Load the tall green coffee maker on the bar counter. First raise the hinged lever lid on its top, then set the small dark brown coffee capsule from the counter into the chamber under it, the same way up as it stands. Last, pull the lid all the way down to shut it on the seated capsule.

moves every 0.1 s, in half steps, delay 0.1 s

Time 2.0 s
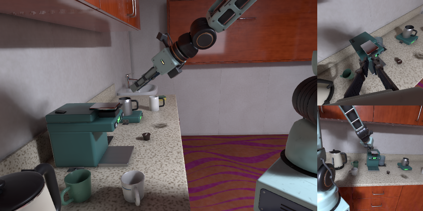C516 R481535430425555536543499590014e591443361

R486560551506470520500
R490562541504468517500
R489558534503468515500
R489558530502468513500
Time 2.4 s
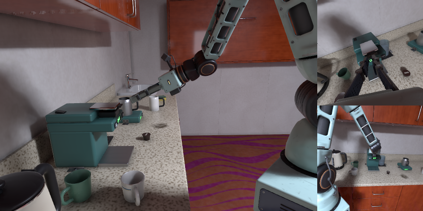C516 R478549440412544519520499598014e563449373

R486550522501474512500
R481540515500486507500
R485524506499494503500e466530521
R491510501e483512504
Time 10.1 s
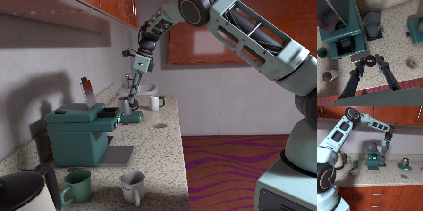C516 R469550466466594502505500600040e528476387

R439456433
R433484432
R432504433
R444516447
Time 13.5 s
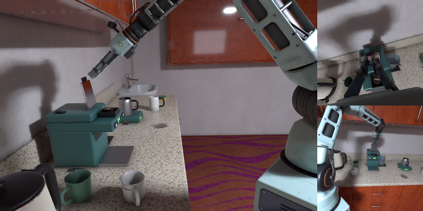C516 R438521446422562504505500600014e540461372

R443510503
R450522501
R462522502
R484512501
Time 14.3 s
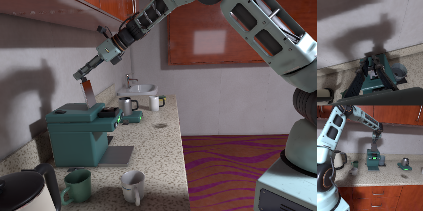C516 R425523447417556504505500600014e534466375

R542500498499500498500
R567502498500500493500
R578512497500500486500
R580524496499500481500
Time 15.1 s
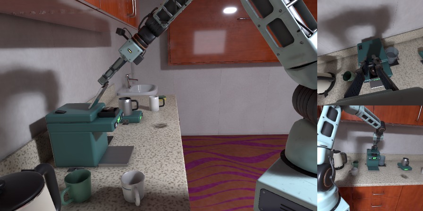C516 R450530446427568504505500600014e544458371

R543570499497498478500
R527566501499500481500
R514556500500500486500
R506544498500500490500
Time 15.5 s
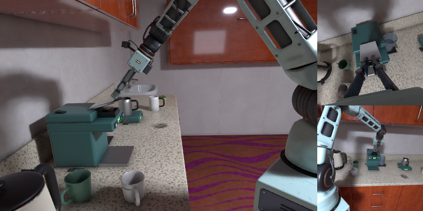C516 R459544446438578503504500600014e541460371

R500534500
R500538500
R500546500
R500548500
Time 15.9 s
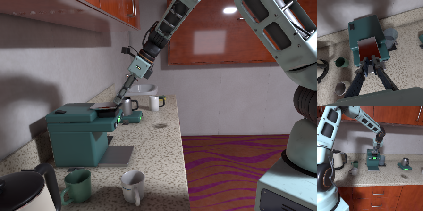C516 R460548445439579503504499600014e539461372

hold
R493506505500500500500
hold
hold
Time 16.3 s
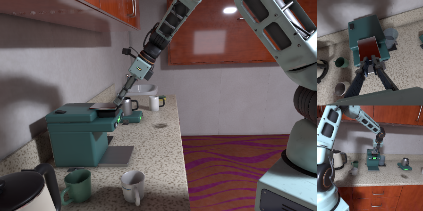C516 R460549445439579503504500600014e540461372

hold
hold
R498504501
R498502501
R500498500
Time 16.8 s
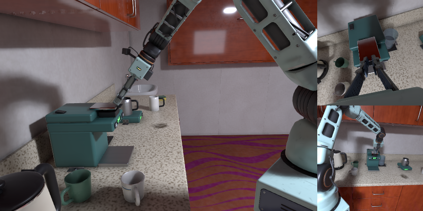C516 R460549446439579503504500600014e540461372

R503484501
R513468501500500500540
R538456498500500500540
R563454496500500500540
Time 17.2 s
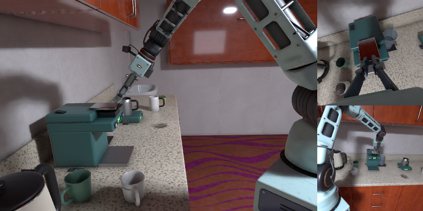C516 R461546446439579503504500600015e541459371

R575452497500500500540
R574456498500500500540
R557468497499500498540
R538480498499500498535
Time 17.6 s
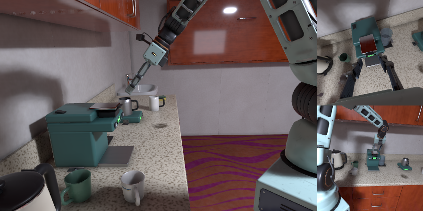C516 R476536445439579504505499600065e554452368

R519490499
hold
R500500500
hold
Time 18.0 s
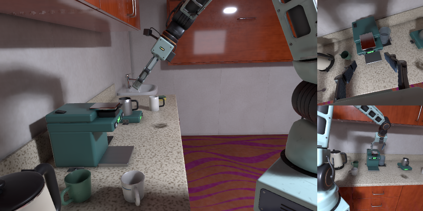C516 R481533445439579503505500600100e559450367

hold
hold
hold
hold
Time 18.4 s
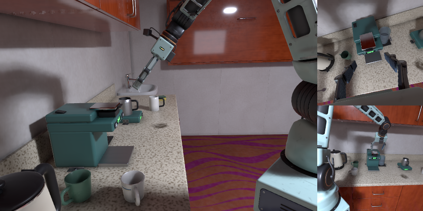C516 R481533445439579503505500600100e558450367

hold
hold
hold
hold
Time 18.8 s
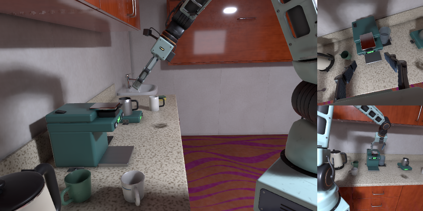C516 R481533445439579503505500600100e558450367

done
